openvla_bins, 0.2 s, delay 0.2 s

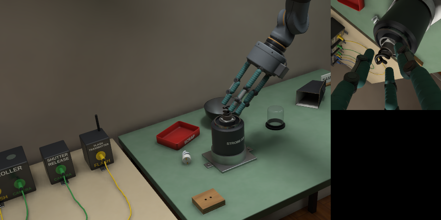R 202 -12 1207, -55 81 21, 79 42 45, 42. Camera 1538, -10 -89 -45

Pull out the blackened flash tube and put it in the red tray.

128 129 128 128 128 128 83
